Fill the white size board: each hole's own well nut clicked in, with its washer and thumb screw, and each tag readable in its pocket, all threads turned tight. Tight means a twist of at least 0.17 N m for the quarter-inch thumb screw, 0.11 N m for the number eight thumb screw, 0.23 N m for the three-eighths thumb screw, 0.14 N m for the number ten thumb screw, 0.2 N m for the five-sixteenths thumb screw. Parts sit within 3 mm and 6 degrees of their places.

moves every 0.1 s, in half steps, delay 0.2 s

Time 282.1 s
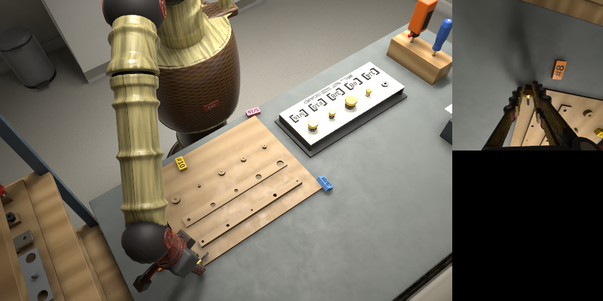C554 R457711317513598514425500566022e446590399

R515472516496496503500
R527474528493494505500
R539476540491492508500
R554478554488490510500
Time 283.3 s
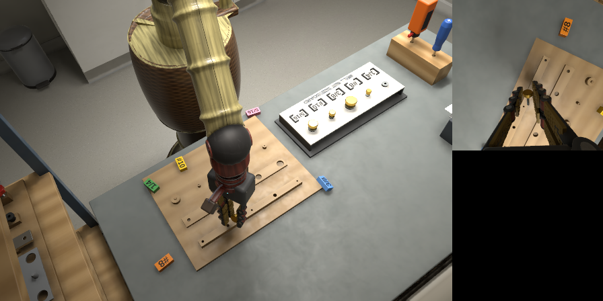C554 R484701343494599490413500550022e465561425

R581484579479482510500e551474562
R581484579477482510500e549482563
R581482579477484508500
R581486581477484508500
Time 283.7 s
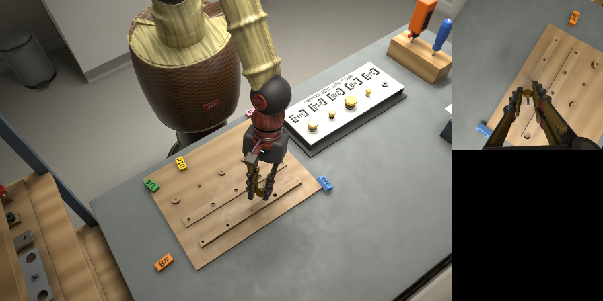C554 R501698360489596473408500539022e475554441

R581482579475482506500
R581484579475482506500
R578484578475482506500
R580482578476484504500
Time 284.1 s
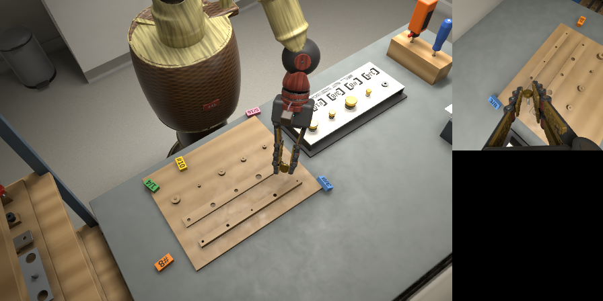C554 R518695376487589455404500527022e482552456

R580484578476482504500
R583482579474482502500
R581484579474482502500
R583482579474482500500
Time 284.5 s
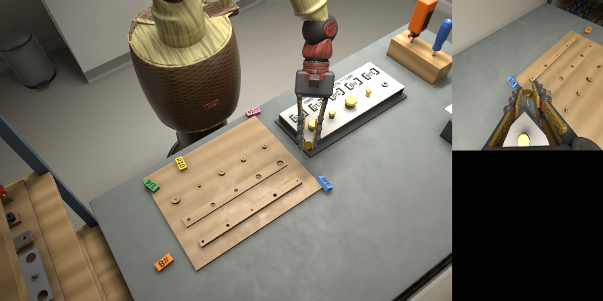C554 R535692392491579439401500515022e487554470

R581484579476482500500
R583484579476482500500
R581484579473482498500
R583484579473482498500
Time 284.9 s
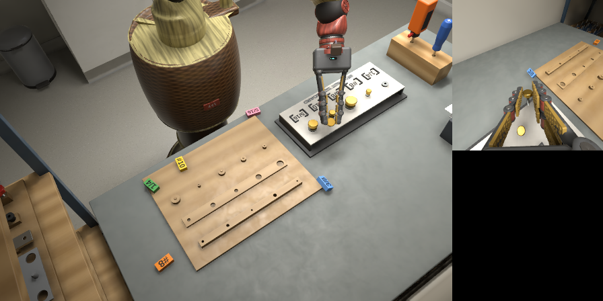C554 R552689408498566425400500503022e494559481

R581486579473482498500
R583488579475482496500
R583494579475480496500
R583498579475480494500
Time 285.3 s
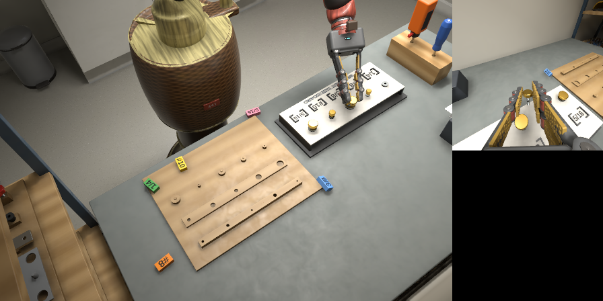C554 R569687425508551414400500491022e503565491

R581502579475482494500
R576506574475484494500
R566510566479484494500
R554514552483486495500
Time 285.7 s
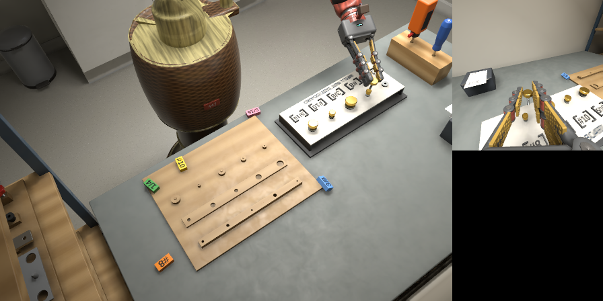C554 R586686441520535408402501479022e513575502

R539516540487488496500
R525516526491492497500
R513514516
R503510508498498498500
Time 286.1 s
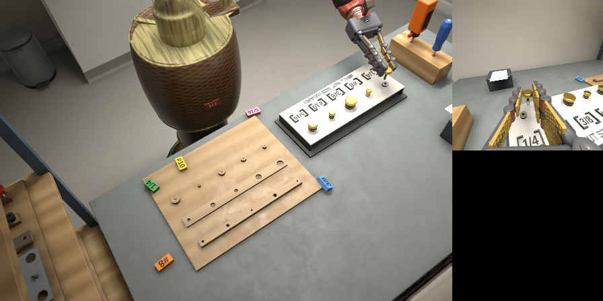C554 R597690453529522407405500470022e521586510

R498506502
R498502500
hold
hold
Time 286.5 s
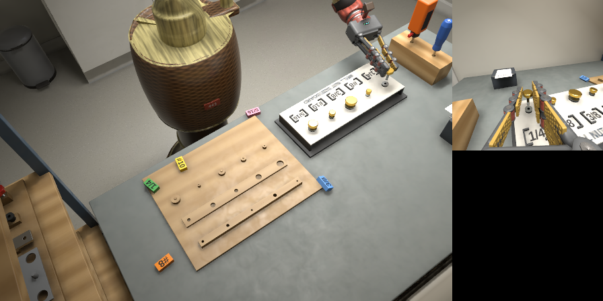C554 R600693455531520407405501468022e523590511

hold
hold
R496496501
R494496499498500500500
R491496497
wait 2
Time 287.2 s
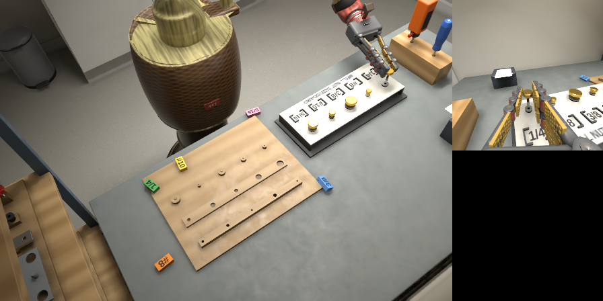C554 R599693455531519407405500468022e523590511

hold
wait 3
R500500502
R500506502
R502510502
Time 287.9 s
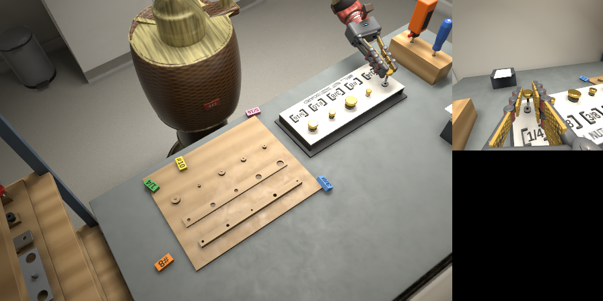C554 R599693454531519407405500468022e523590511

R500512502
R500508502502500500500
R498504502
R496504501
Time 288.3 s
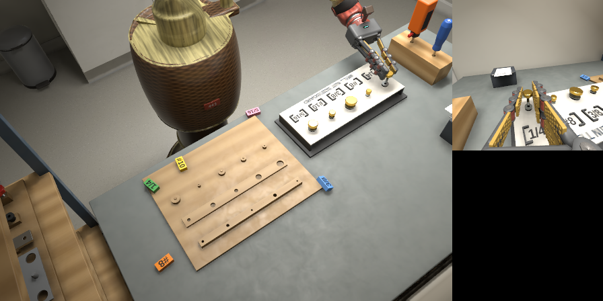C554 R600696455531519407405500468022e524592511

R496508501
R498514500
R498516500
R498512500
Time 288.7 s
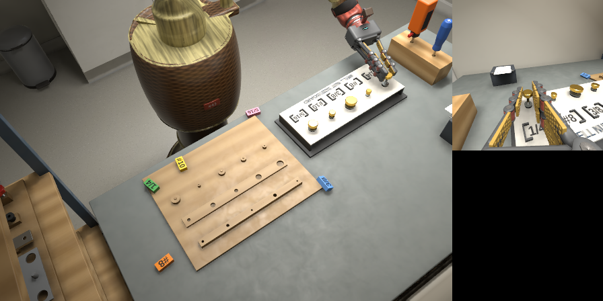C554 R600698455531520407405500468022e525594511

R496508503
hold
hold
R498496500
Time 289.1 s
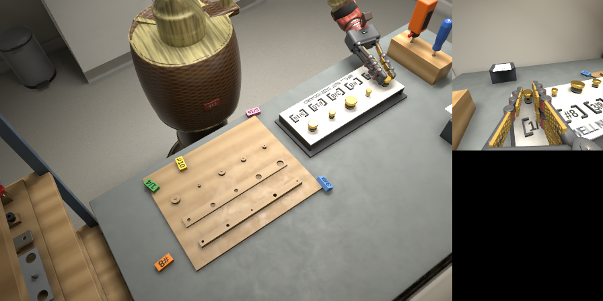C554 R600701455531520407405500468022e526596511

hold
hold
R498496500500500500510
R498496500500500500509
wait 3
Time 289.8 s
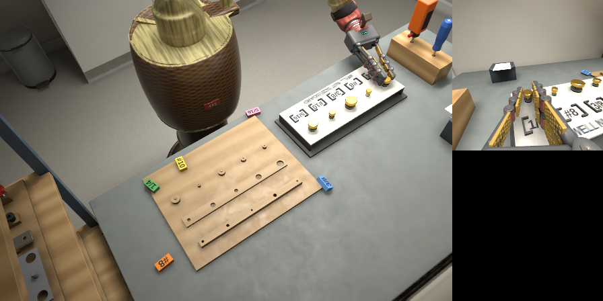C554 R600702455531520407405500468022e526597511

hold
hold
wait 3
R498490500
R498486500
